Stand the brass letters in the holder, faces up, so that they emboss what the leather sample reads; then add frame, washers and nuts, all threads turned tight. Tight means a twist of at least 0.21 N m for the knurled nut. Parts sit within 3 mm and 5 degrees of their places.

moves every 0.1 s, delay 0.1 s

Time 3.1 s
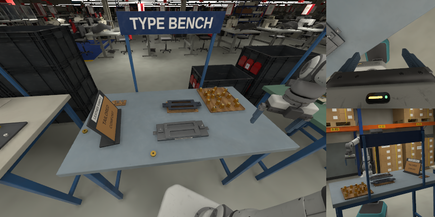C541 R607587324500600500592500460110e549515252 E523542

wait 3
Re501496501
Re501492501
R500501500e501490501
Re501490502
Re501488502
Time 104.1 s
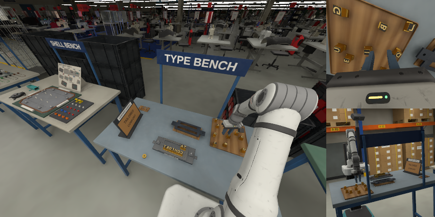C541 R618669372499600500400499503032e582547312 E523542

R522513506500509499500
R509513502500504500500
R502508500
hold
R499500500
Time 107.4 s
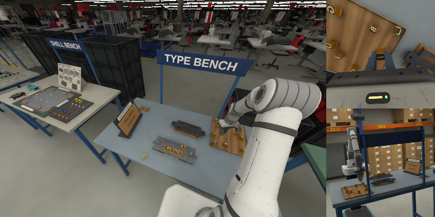C541 R604665369500600500401500485019e576542310 E523542

R436500486500476500500
R436500487500476501500
R436500487500476501500
R436499487500476501500
R436499487499476501500
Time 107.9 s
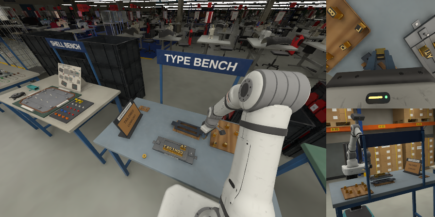C541 R570666363501600500417501444019e559534306 E523542

R436500487499476500500
R436500487500476500500
R436499487500476501500
R439502488500477501500
R457515491500483501500
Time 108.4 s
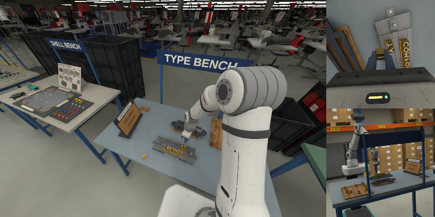C541 R536665356501600500449500414019e542531303 E523542

R477527494500490501500
R493527497
R500519498500499500500
R501509499
hold
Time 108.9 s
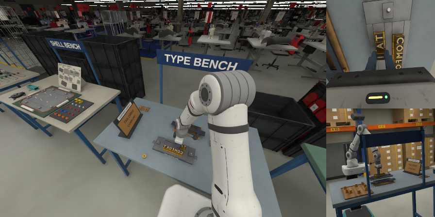C541 R527676354500600500461500408019e535536309 E523542

hold
hold
R500500499
R501501499
R501503499
R501505500500500501500
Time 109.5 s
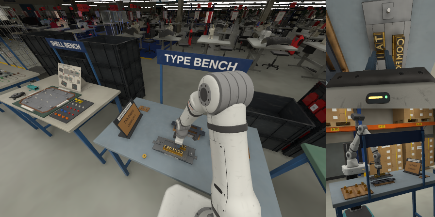C541 R528677353500600500461500408019e535536309 E523542

R501505500
R502504500
hold
hold
hold
R501500499500500500513
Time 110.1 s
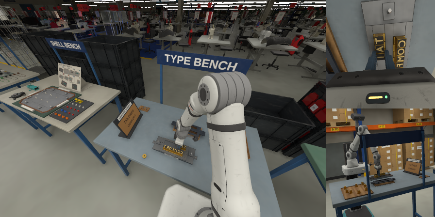C541 R528679353499600500461500408019e535537311 E523542

hold
hold
hold
hold
hold
R500492500
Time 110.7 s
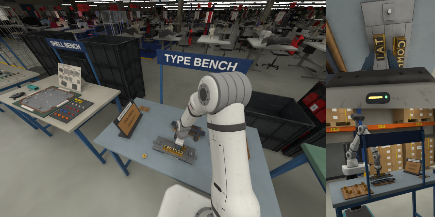C541 R528679353499600500461500408032e535537311 E523542

R502484500
R513477501500499500500
R528476502
R544484504500498500500
R555494504500497499500
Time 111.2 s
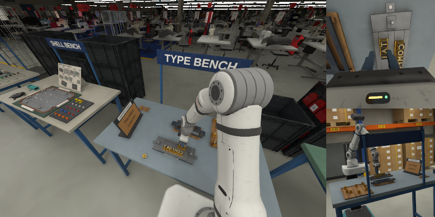C541 R536670354499600500462500407032e539532305 E523542

R560499505500497499500
R561500505500497499500
R561500504500496500500
R561500504500496500500
R561500505500497499500
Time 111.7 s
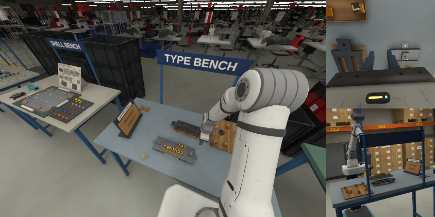C541 R567669356499600500468500405032e555532305 E523542

R559501505500497499500
R550506504
R539511503500498499500
R522513501
R508512501
